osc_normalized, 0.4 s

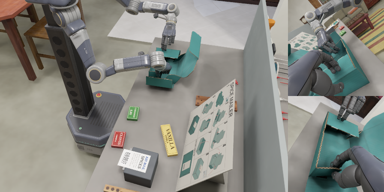R 500 -112 42, -14 4 -99, 26 97 0, 0, tips 13 45 122, 27 50 124, 11 59 126, -10 42 56, -22 42 50. L 489 105 84, 2 -33 -94, -2 94 -33, 28, tips 15 -26 124, 24 -67 125, 7 -70 125, -10 -40 66, -22 -39 60. Base. Camera 698 -1132 942, -19 67 -72, 97 26 -1

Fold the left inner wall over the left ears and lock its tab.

[-0.009, -0.037, -0.003, -0.092, -0.374, 0.013, 1.00, -0.003, 0.005, -0.006, 0.000, 0.000, 0.000, 0.000, 0.000, 0.000, -0.005, 0.009, -0.006, 0.000, 0.000, 0.000, 0.000, 0.000, 0.000, 0.000, 0.000, 0.000, 0.73, 0.000, 0.000, 0.000, -0.003, -0.009, -0.007, -0.006, 0.013, -0.004, 0.000, 0.000, 0.000, 0.000, 0.000, 0.000, 0.000, 0.000, 0.000]
